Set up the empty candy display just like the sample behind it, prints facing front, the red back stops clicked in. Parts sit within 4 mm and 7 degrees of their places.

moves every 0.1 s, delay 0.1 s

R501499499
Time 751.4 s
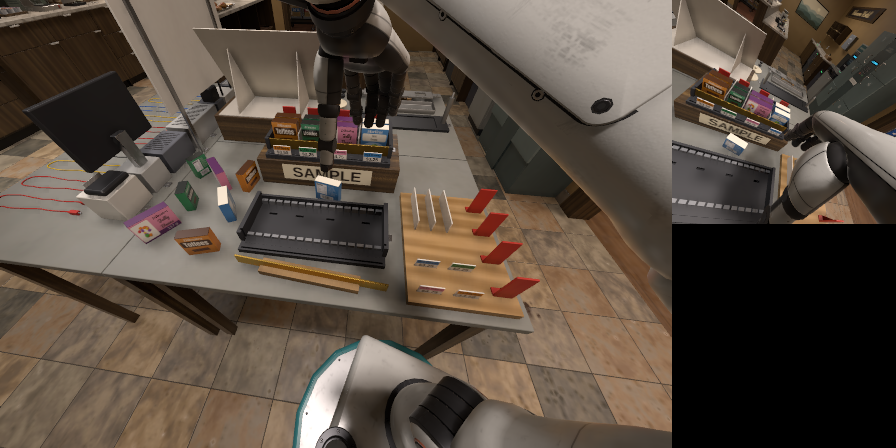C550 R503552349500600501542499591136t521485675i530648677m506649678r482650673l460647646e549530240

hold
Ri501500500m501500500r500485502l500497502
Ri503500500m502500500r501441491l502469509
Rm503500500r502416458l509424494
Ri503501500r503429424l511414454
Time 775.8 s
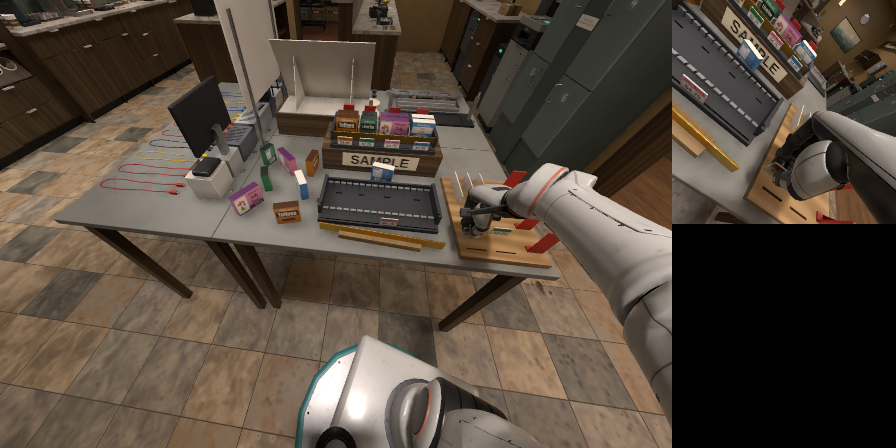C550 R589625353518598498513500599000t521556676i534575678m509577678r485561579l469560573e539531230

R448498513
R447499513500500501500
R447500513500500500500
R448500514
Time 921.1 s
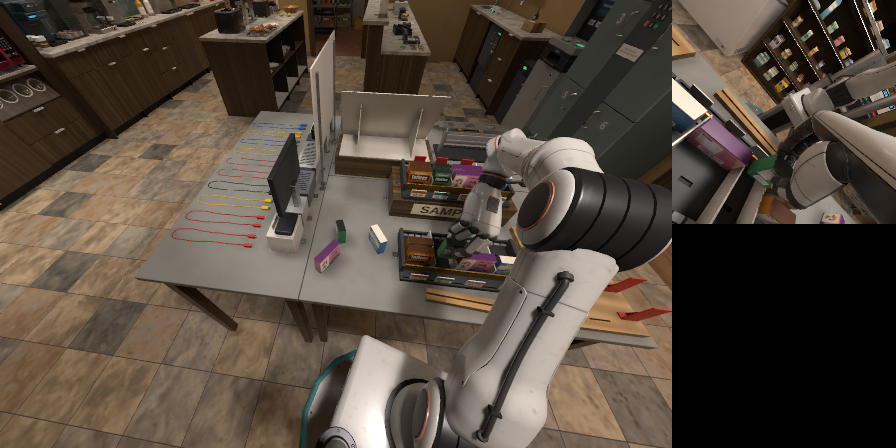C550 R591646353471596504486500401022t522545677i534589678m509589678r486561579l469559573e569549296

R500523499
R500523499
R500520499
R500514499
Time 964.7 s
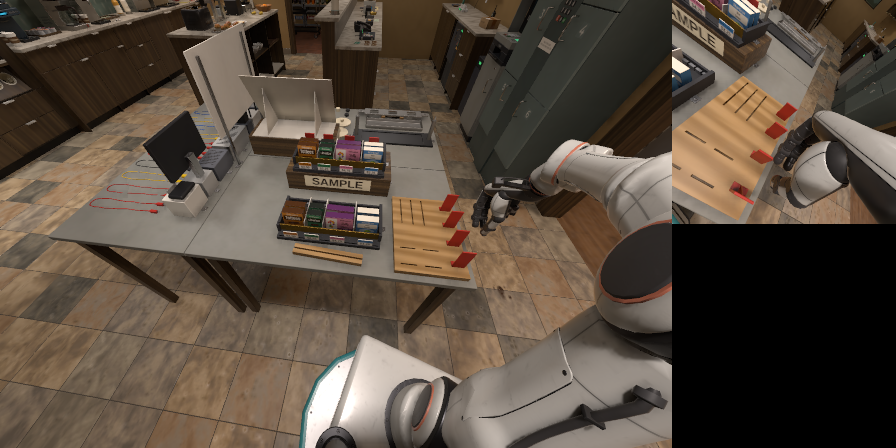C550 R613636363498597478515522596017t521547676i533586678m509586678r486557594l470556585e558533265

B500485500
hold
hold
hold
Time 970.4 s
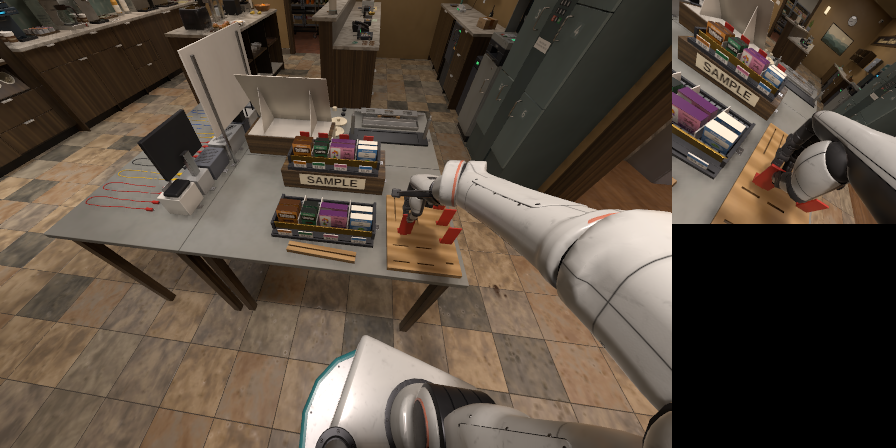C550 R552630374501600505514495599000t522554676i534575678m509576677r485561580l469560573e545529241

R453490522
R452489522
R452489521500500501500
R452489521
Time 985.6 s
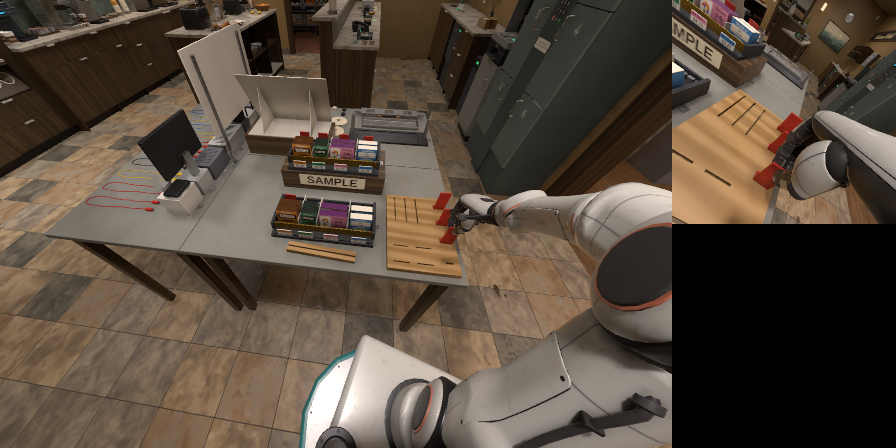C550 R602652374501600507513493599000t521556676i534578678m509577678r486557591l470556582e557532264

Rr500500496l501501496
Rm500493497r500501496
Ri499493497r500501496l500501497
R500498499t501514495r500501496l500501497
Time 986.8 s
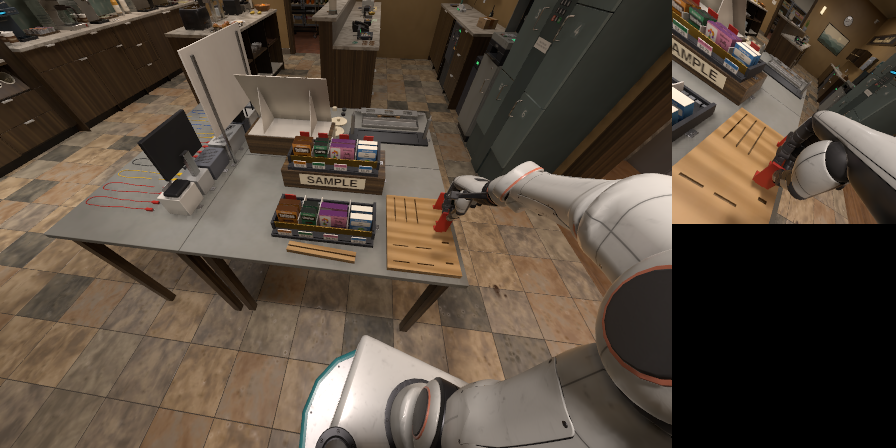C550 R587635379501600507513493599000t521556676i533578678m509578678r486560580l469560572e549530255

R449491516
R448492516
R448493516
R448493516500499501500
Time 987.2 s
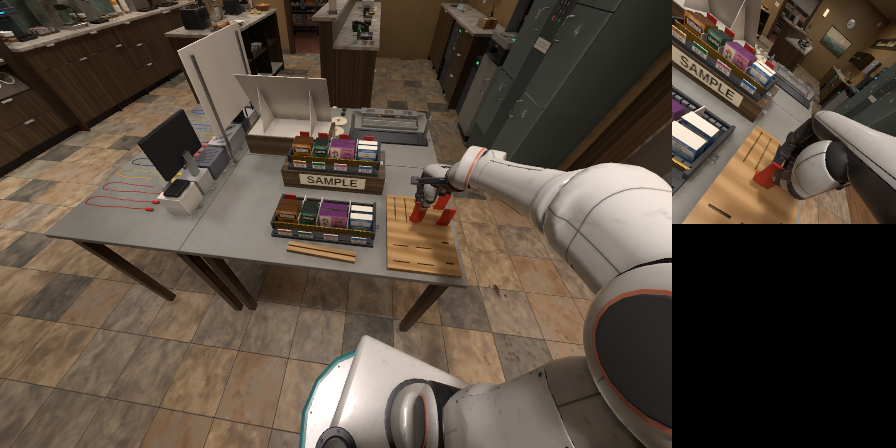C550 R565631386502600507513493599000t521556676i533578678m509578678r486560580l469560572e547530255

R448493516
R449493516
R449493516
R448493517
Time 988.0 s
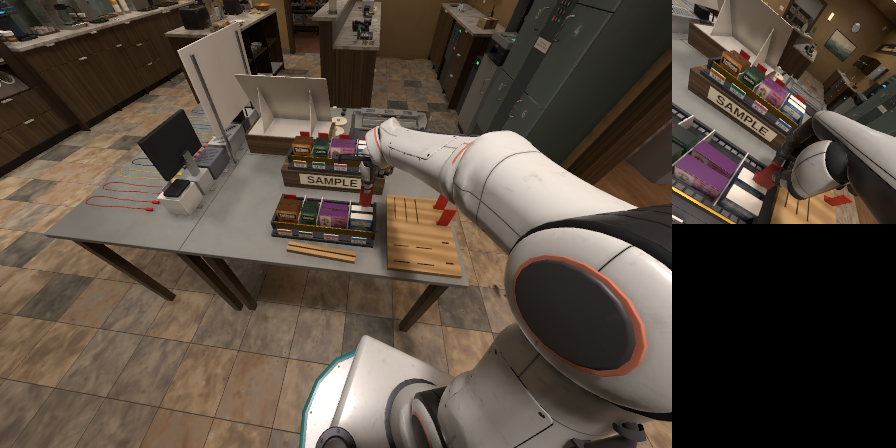C550 R519626401501600506512494599000t521556676i533578678m509578678r486560580l469560572e540533269

R449493515
R449493516501499501500
R449496516
R450501516
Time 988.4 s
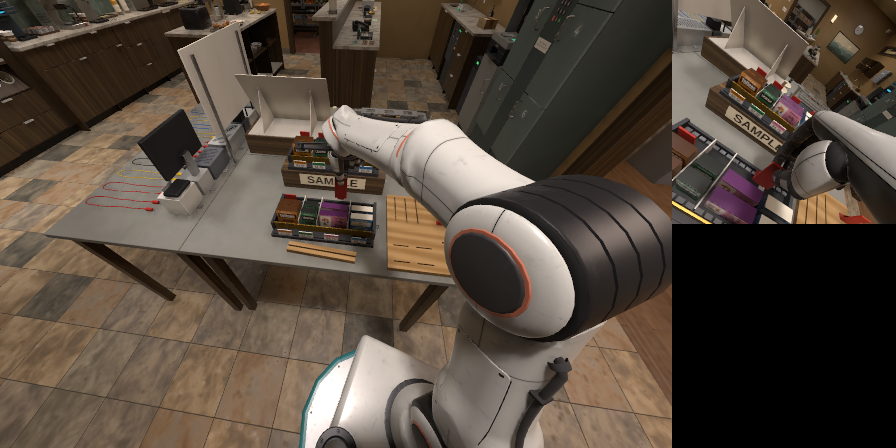C550 R497623409501600506511494599000t521556676i533578678m509578678r486560580l469560572e532537279

R453512515
R457523513
R469532509
R482534505501499501500
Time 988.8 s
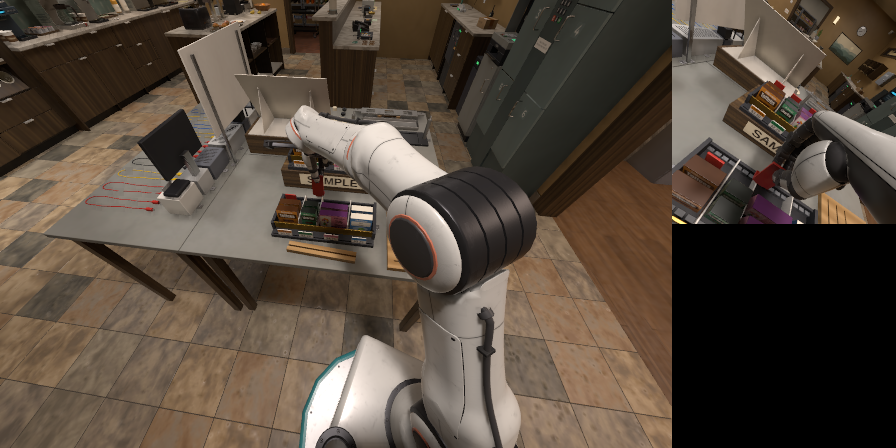C550 R477630415501600506511494599000t521556676i533578678m509578678r486560580l469560572e522545289

R493529502
R498522499
R501511499
hold
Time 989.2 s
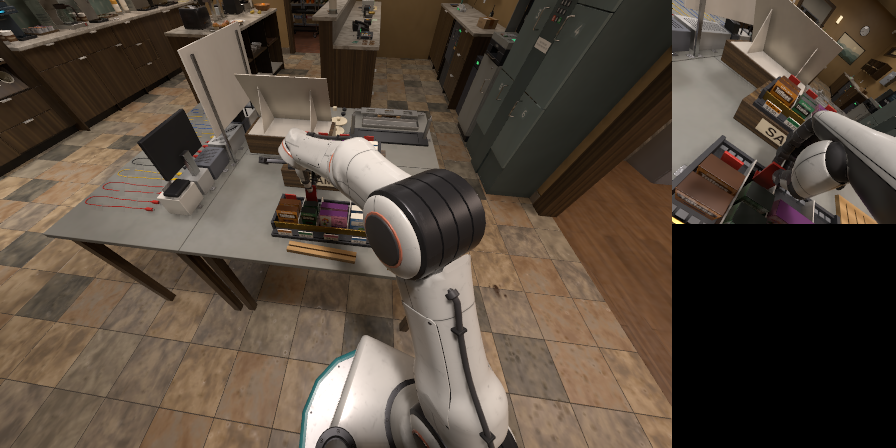C550 R473642416501600506510494599000t521556676i533578678m509578678r486560580l469560572e520548292

hold
hold
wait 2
R501498498
hold
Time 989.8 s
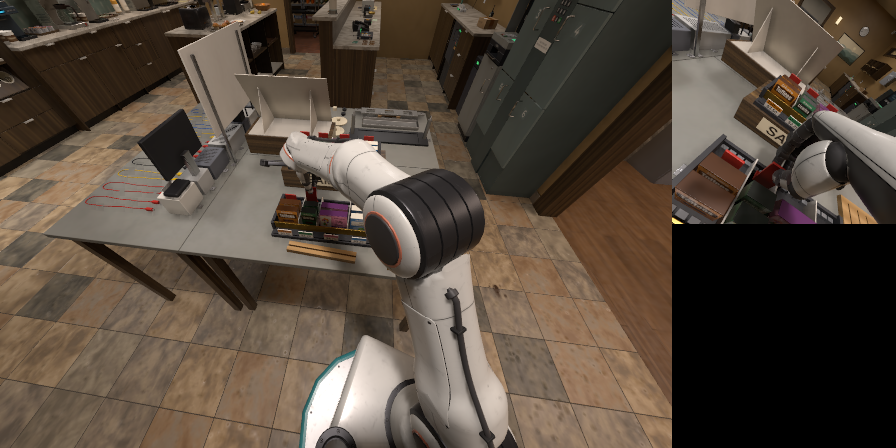C550 R474642417500600506510494599000t521556676i533578678m509578678r486560580l469560572e521547292

R501498499
hold
R501499499
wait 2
R501501498
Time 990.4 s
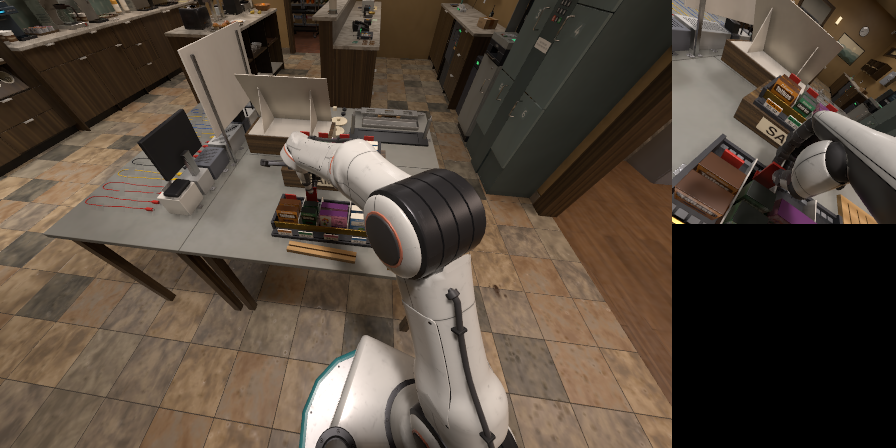C550 R474642416500600506510494599000t521556676i533578678m509578678r486560580l469560572e521547292

R500502497500501500500
R500503497
R500503497
R501503497
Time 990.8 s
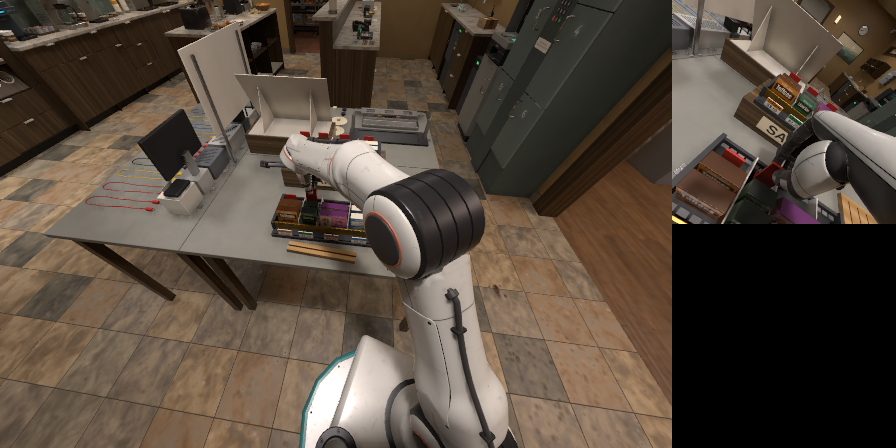C550 R474644416500600506511494599000t521556676i533578678m509578678r486560580l469560572e520548292

R501503497499501500500
R500503497
R500503497
R501503498
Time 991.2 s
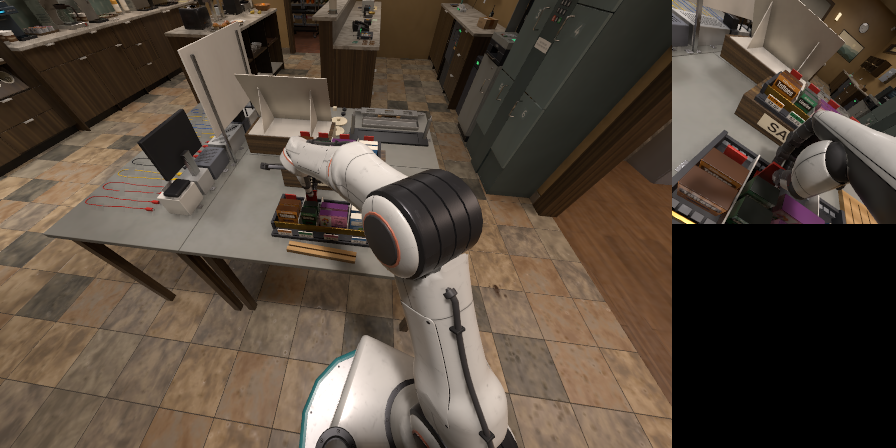C550 R473646415500600505512495599000t521556676i533578678m509578678r486560580l469560572e520548292

R501503498
R501504498
R500504498
R500503499
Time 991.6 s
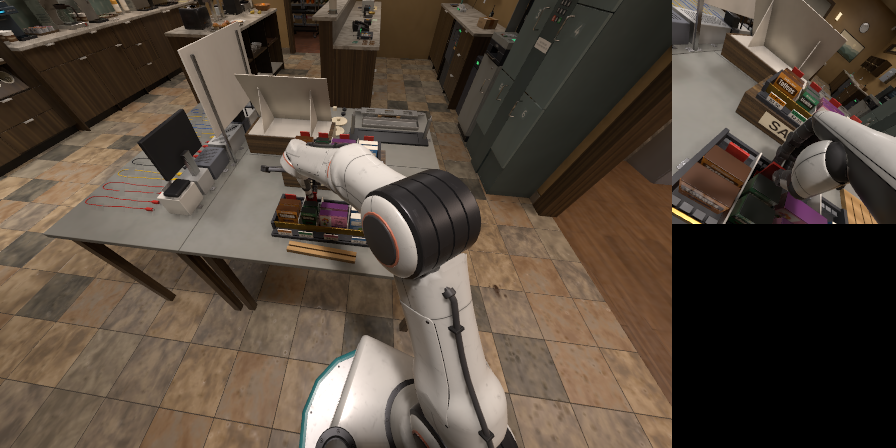C550 R474648415501600505512495599000t521556676i533578678m509578678r486560580l469560572e520548293

R501502499t500514495i499494498m499492496r499501499
R501503499
R501503499
R500503499
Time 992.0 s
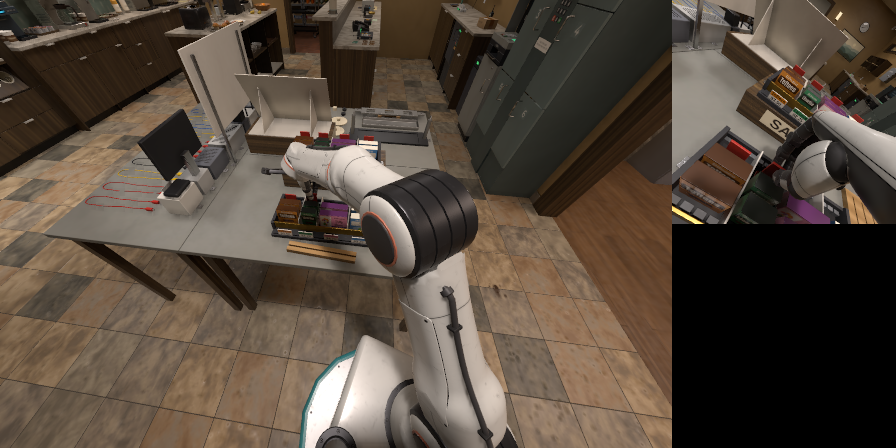C550 R474650415501600505512495599000t521556676i534578678m509577678r485561579l469560572e519549293

R500502499
R500502499
R501501499
hold
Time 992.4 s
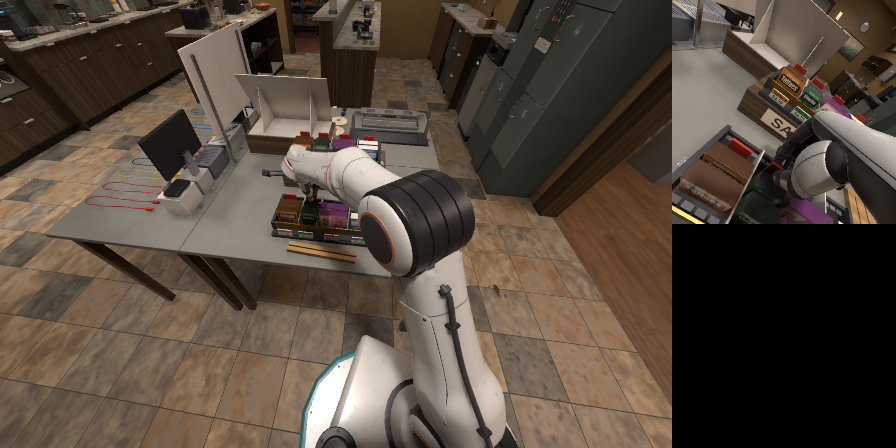C550 R473651415501600505512495599000t521556676i534578678m509577677r485561579l469560572e519549294

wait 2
Rt500507498i499497499m499496498
Rt499500500i500499500m500499500
Rt500499500i500501500m500501500
Rt500499500i500502500m500502500
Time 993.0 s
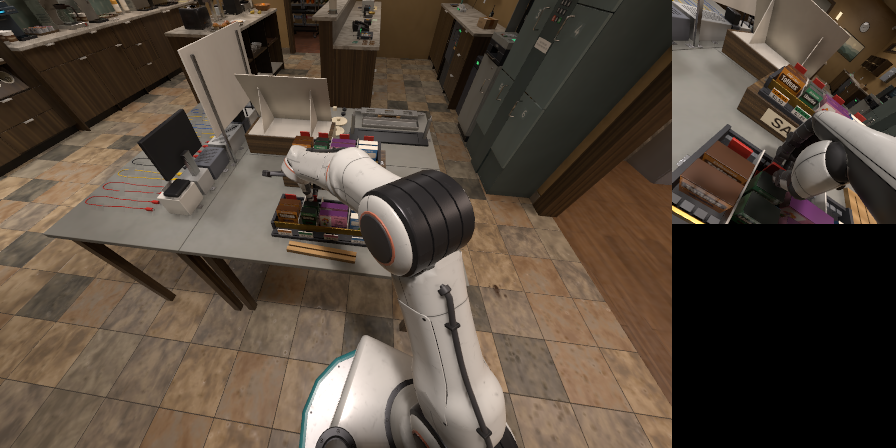C550 R474651415500600505512495599002t521555677i534579678m509578678r485561579l469560572e519549294

Rt500498500i500503500m500502500
Rt500497500i500503500m500503500
Rt500495500i500503500m500504500
Rt500495500m500503500
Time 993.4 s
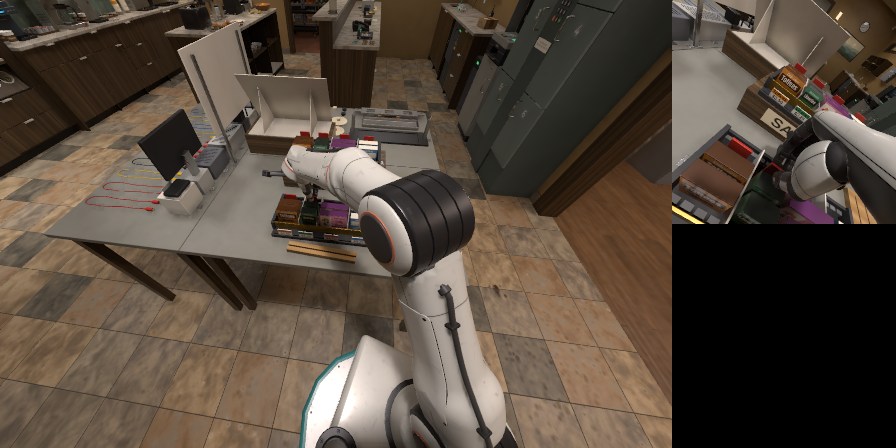C550 R474651415501600505512495599008t521553676i534582678m509582678r485561579l469560572e519549294

Rt500495500i500501500
Ri500499500r501500500l499500500
Rt500497500i500499500
hold
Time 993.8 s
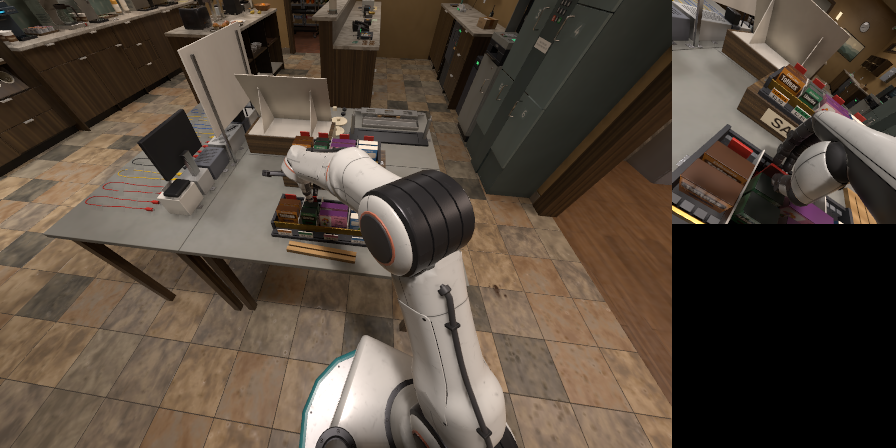C550 R474651415501600505512495599012t521550676i534582678m509583678r486561579l467560572e519549294

hold
R500493499r499500500l501500500
R501486500t500499501
R502483504499500500500r499499502l501500502
R504487509497501501500i500501500r500499505l502497505
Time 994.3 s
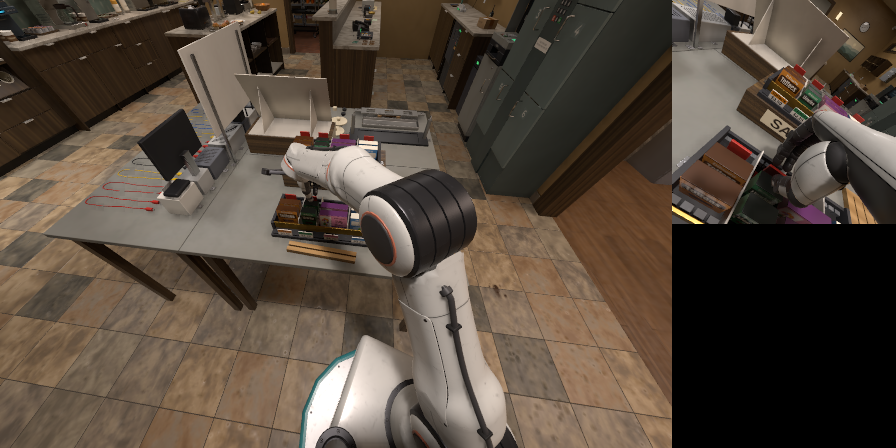C550 R474648415501600505512495599013t521548676i534582678m509583678r486561579l468560572e520548293

R505496512496501501500t501501500r501496507l502497508
R505502511497501500500r500498508l501498505
R503505506498501500500r500500506
R502504501r500501505l500500502
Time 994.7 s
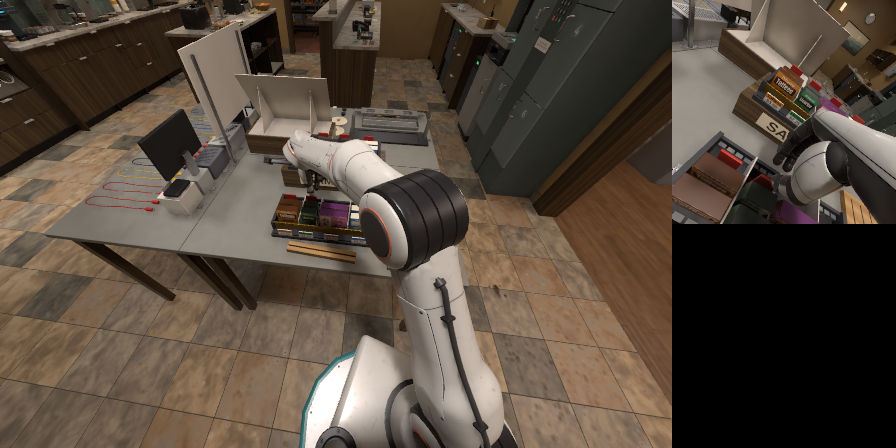C550 R475647420500600500514500599013t521549677i534583678m509583678r486557588l469557579e519552298

R501505498r500500503
R501508498r500500503l501500502
R501511498r500499502l501500502
R501512498
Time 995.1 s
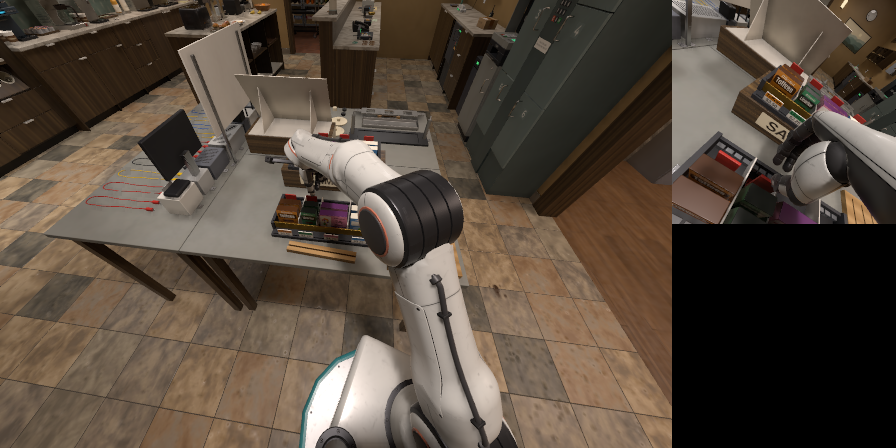C550 R475647420500600500514500599012t520550676i534583678m509583678r486558592l469557582e519552298

R501511499l500499502
hold
hold
R501501498t501498501i500503500m500503500l501500501
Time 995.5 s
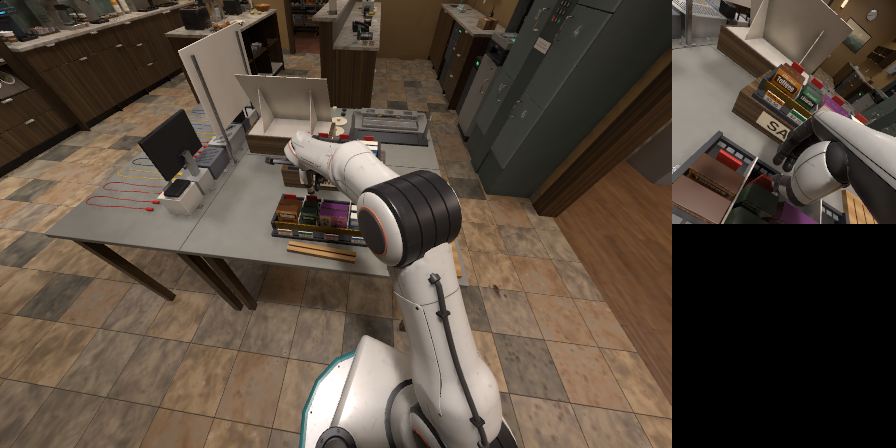C550 R475648420499600499514501599013t521549676i534583678m509583678r486557594l469556584e519553299

R504493498t502497501
R515485497
R528478494t500499500
R540482491501500500500
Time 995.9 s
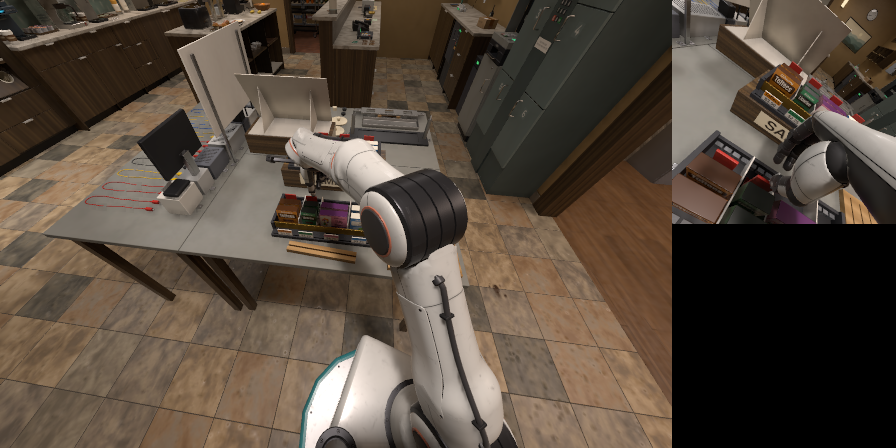C550 R480644419500600500514500599019t522546677i534586678m509586678r486557594l470556584e523549295

R548490489501500500500
R551496489
R552497489501500500500
R552498489
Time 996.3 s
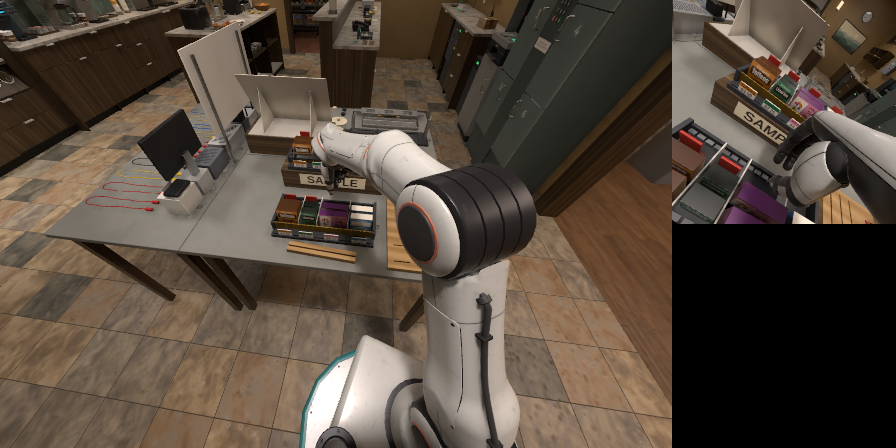C550 R500641415500600501514499599019t522546677i534586678m509586678r486557594l470556584e532541287

R551499489
R551499489
R552498489500500499500
R552498489
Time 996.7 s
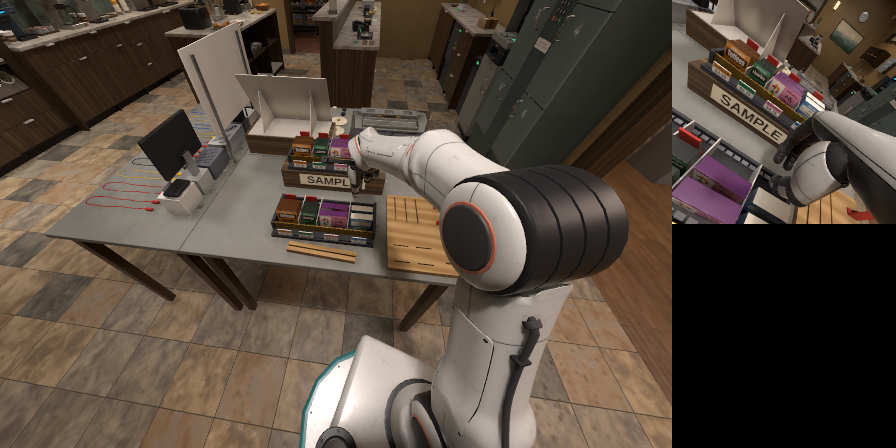C550 R522641411500600502514498599019t522546677i534586678m509586678r486557594l470556584e540537281

R551499489
R552499489501501500500
R552499489
R552498489
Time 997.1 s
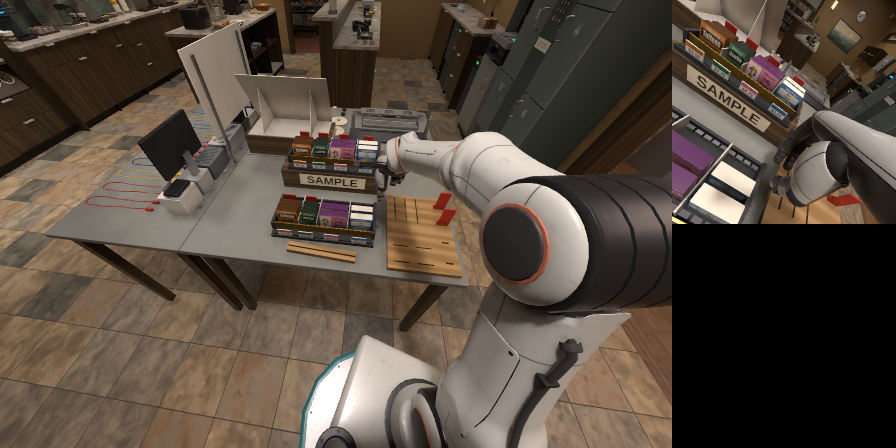C550 R545640407500600503514497599019t522546677i534586678m509586678r486557594l470556584e546535276

R551498489500500499500
R552498489501500499500
R551499489
R552499489
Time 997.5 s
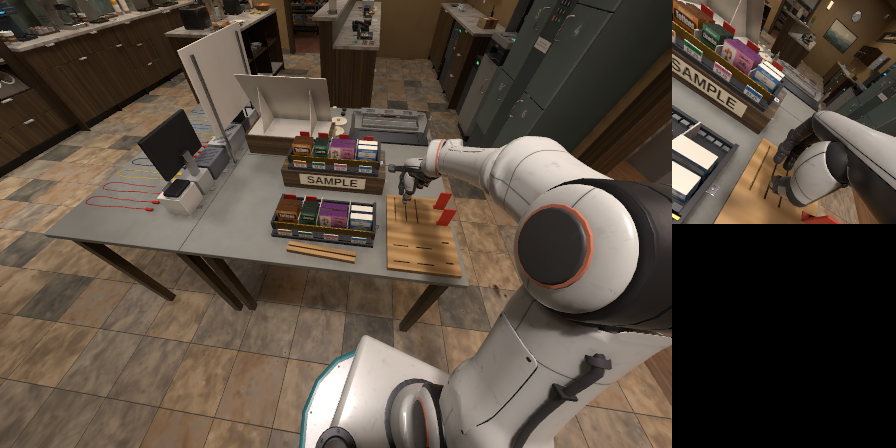C550 R567640402500600504514496599019t522546677i534586678m509586678r486557594l470556584e551535274

R552499489
R551500489501500499500
R550502489
R546503490
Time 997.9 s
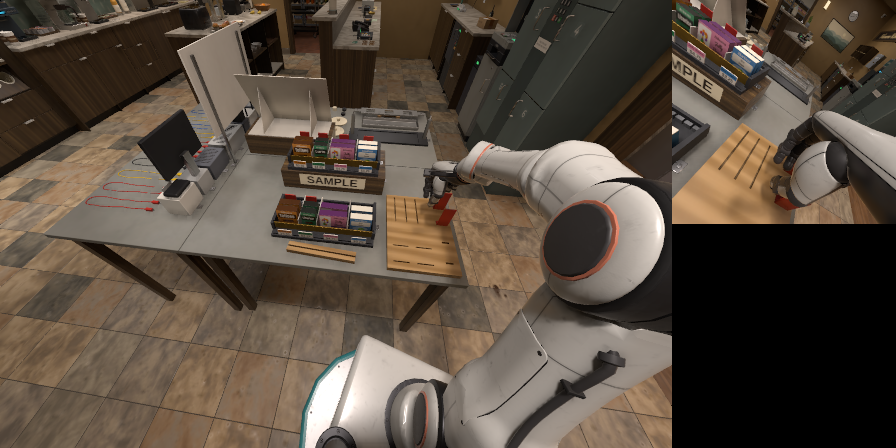C550 R589640398500600505514495599019t522546677i534586678m509586678r486557594l470556584e557535274

R538504491
R528506493
R519508495
R508505497
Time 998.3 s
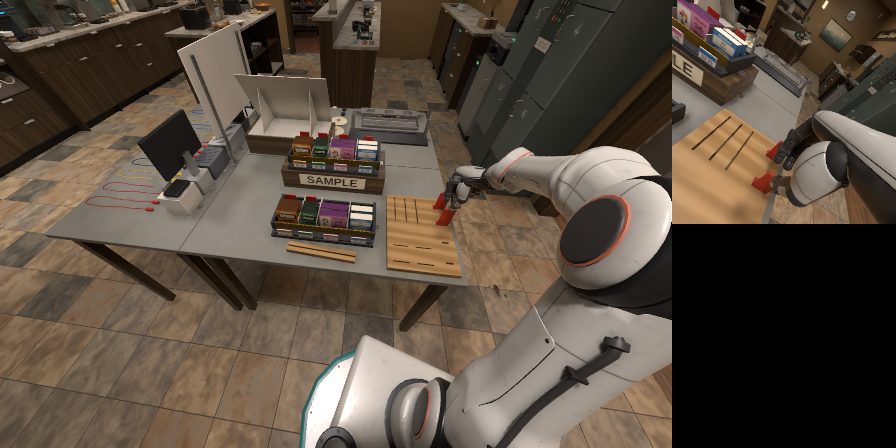C550 R604643395500600505514495599019t522546677i534586678m509586678r486557594l470556584e562537276

hold
hold
hold
R500499500501500500500
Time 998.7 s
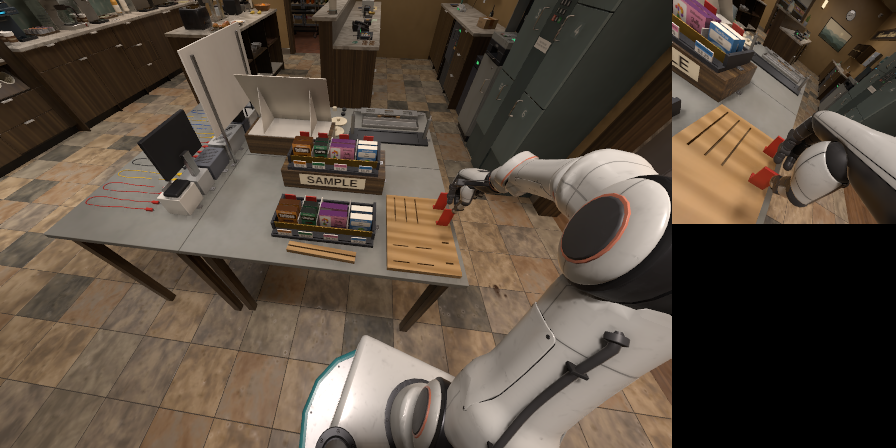C550 R605644395501600505514495599019t522546677i534586678m509586678r486557594l470556584e562537276

hold
R500502499
R500506501501500500500
R500511502
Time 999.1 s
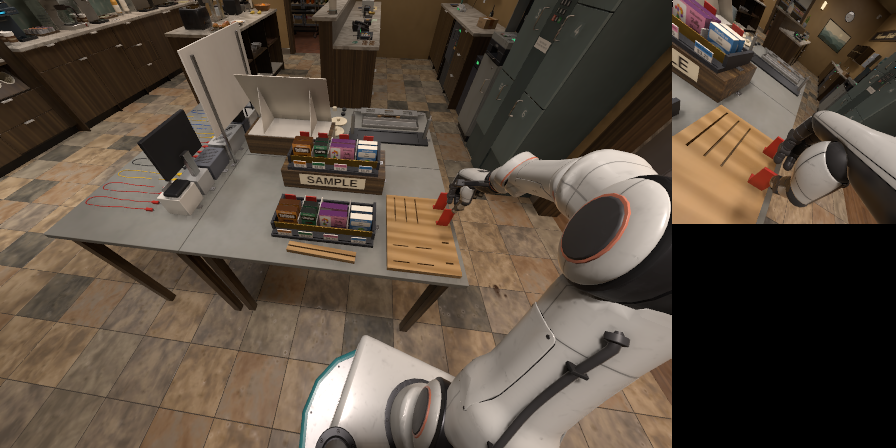C550 R606645395501600506514494599019t522546677i534586678m509586678r486557594l470556584e562537277

R500514501501500500500
R500514499
R500511499
R500506499
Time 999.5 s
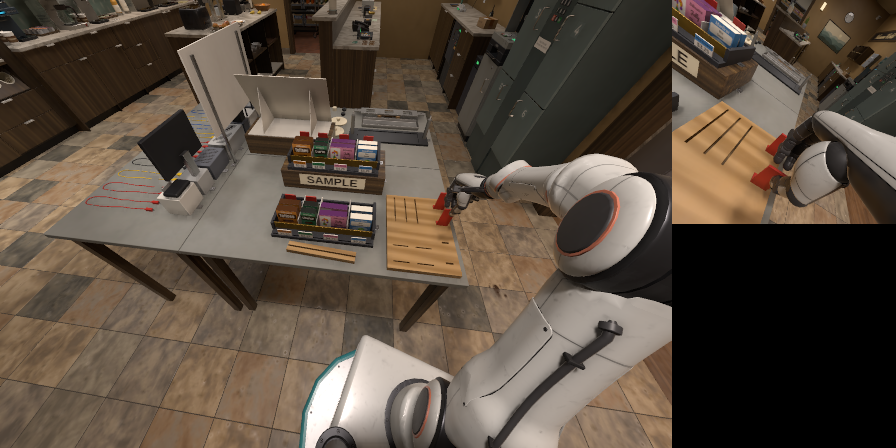C550 R606651396501600507514493599019t522546677i534586678m509586678r486557594l470556584e563538279

hold
hold
hold
hold
